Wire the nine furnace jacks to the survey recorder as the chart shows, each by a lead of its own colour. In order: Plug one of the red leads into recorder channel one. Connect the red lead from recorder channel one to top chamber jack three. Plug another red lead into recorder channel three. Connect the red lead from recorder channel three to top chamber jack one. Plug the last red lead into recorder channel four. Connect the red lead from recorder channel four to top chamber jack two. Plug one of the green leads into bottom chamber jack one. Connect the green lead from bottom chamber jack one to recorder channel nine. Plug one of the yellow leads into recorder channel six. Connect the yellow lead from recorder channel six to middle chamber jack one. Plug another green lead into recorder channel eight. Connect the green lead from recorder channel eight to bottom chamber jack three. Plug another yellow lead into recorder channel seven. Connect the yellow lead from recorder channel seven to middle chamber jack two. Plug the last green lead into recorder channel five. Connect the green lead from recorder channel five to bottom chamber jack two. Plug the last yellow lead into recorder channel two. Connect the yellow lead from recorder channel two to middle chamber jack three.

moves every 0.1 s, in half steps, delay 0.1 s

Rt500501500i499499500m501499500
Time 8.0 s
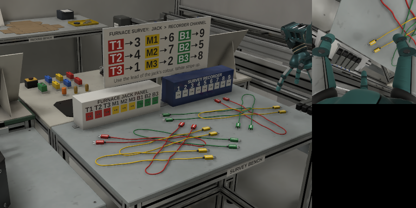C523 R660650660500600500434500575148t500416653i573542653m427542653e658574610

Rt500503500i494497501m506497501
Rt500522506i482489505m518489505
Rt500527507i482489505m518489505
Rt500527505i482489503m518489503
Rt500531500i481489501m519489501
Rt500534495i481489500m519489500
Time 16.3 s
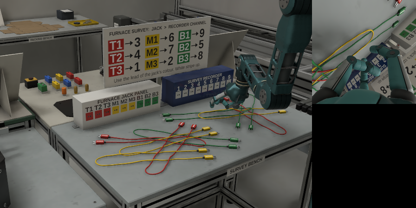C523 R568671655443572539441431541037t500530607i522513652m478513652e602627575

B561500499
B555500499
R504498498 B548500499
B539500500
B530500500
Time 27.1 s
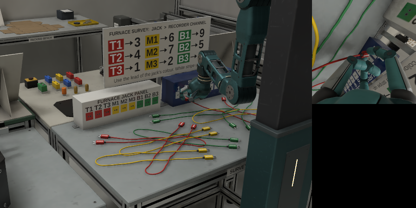C523 R543671669460572557458431559025t500529607i514508650m486508650e582629586

R487498518
R485498524
R482500524
R485500524
R486502519
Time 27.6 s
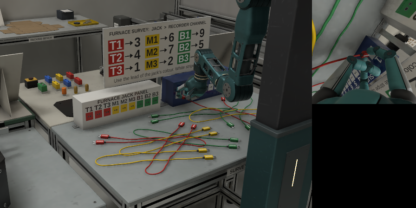C523 R539671674460572557458431559025t500530607i514508650m486508650e580628592

R487502518
R490502515
R490500515
hold
hold
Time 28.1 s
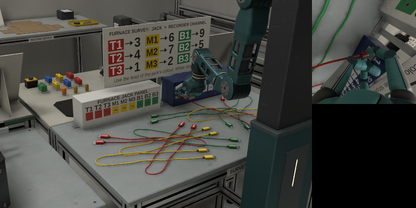C523 R538671676460572556458431559025t500530607i514508650m485508650e578628594

hold
Ri502501499m497501499
Ri507504499m493504499
Ri507504499m493504499
Ri507504498m492504498
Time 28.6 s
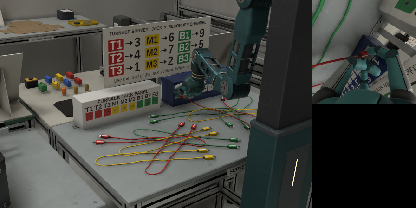C523 R537671677460572557458431559033t500529607i519511648m480511649e578627595

Ri506503502m495503502
Ri503502504m498501504
Ri500500503m505497502
Ri498499502m507496502
Rm503498502
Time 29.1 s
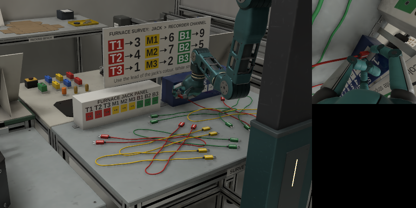C523 R537671677460572557458431559035t500530607i523513651m481511651e578627595

Rm498501501
hold
Ri502501501m495503499
Ri503502500
R504500495i504502500m498501500
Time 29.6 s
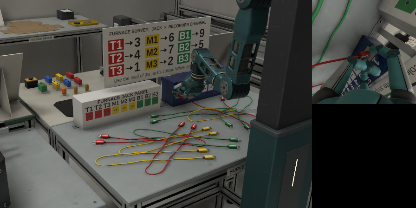C523 R537671677460572557458431559037t500529607i522513652m478513651e578627595

R509500489i505503499m498501500
R517502478i502501500m500500501
R522502472i498499501
R522500474m501499501
R516500482i497498501
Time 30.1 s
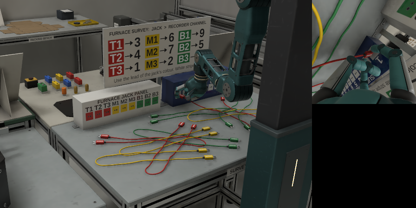C523 R541671672460572557458430559039t500530607i524514652m477513652e581628589

R508500491
hold
R500500500
hold
Ri492495500m508495500
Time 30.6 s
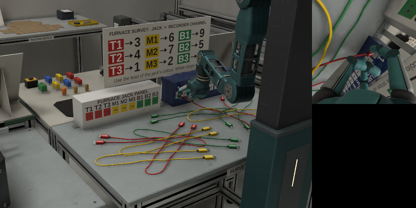C523 R542671671460572557458431559037t500530607i522513653m478513653e581628588

Ri491495500
Ri492495500m509495500
hold
hold
hold
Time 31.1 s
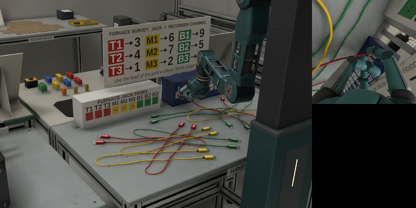C523 R542671671460572557458431559022t500530607i513507653m488507653e581628588

hold
hold
hold
Rt500500499
hold
